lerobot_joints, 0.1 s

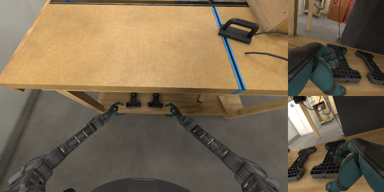R joints 0 44 -49 83 27 10 71, 423 -178 318, 16 79 -60, 98 -17 3, 63, tips 15 8 124, 24 86 126, 7 86 125, -10 40 66. L joints -4 44 -43 84 4 10 92, 420 191 323, 15 -78 -60, -99 -17 -3, 63, tips 15 -8 124, 24 -86 126, 6 -86 126, -10 -40 66. Torso joints 30. Base. Camera 216 2 1168, 36 1 -93, 3 -100 0
{"right_j1.pos": 0.1, "right_j2.pos": 44.0, "right_j3.pos": -48.9, "right_j4.pos": 82.8, "right_j5.pos": 27.3, "right_j6.pos": 10.2, "right_j7.pos": 71.4, "right_grip.pos": 66, "right_thumb_x.pos": 14.9, "right_thumb_y.pos": 7.9, "right_thumb_z.pos": 124.3, "right_index_x.pos": 23.7, "right_index_y.pos": 85.7, "right_index_z.pos": 125.6, "right_middle_x.pos": 6.7, "right_middle_y.pos": 86.1, "right_middle_z.pos": 125.2, "right_ring_x.pos": -9.9, "right_ring_y.pos": 40.5, "right_ring_z.pos": 65.7, "left_j1.pos": -3.9, "left_j2.pos": 43.7, "left_j3.pos": -42.6, "left_j4.pos": 83.8, "left_j5.pos": 4.1, "left_j6.pos": 9.8, "left_j7.pos": 92.2, "left_grip.pos": 66, "left_thumb_x.pos": 14.8, "left_thumb_y.pos": -7.8, "left_thumb_z.pos": 124.4, "left_index_x.pos": 23.6, "left_index_y.pos": -85.8, "left_index_z.pos": 125.6, "left_middle_x.pos": 6.1, "left_middle_y.pos": -85.7, "left_middle_z.pos": 125.5, "left_ring_x.pos": -10.1, "left_ring_y.pos": -40.4, "left_ring_z.pos": 65.6, "t1.pos": 30.0, "forward.pos": 0.0, "left.pos": 0.0, "turn_left.pos": 0.0}

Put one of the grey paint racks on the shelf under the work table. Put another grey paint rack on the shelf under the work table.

{"right_j1.pos": -12.0, "right_j2.pos": 47.2, "right_j3.pos": -40.6, "right_j4.pos": 92.1, "right_j5.pos": 28.3, "right_j6.pos": 9.9, "right_j7.pos": 66.9, "right_grip.pos": 65, "right_thumb_x.pos": 14.8, "right_thumb_y.pos": 8.2, "right_thumb_z.pos": 124.3, "right_index_x.pos": 23.6, "right_index_y.pos": 86.0, "right_index_z.pos": 125.6, "right_middle_x.pos": 6.7, "right_middle_y.pos": 86.2, "right_middle_z.pos": 125.2, "right_ring_x.pos": -9.8, "right_ring_y.pos": 40.0, "right_ring_z.pos": 65.3, "left_j1.pos": -16.0, "left_j2.pos": 46.4, "left_j3.pos": -34.5, "left_j4.pos": 93.0, "left_j5.pos": 5.0, "left_j6.pos": 9.4, "left_j7.pos": 88.2, "left_grip.pos": 65, "left_thumb_x.pos": 14.7, "left_thumb_y.pos": -8.0, "left_thumb_z.pos": 124.5, "left_index_x.pos": 23.6, "left_index_y.pos": -86.2, "left_index_z.pos": 125.5, "left_middle_x.pos": 6.1, "left_middle_y.pos": -86.2, "left_middle_z.pos": 125.4, "left_ring_x.pos": -10.1, "left_ring_y.pos": -40.4, "left_ring_z.pos": 65.7, "t1.pos": 30.1, "forward.pos": -0.3, "left.pos": 0.0, "turn_left.pos": 0.0}
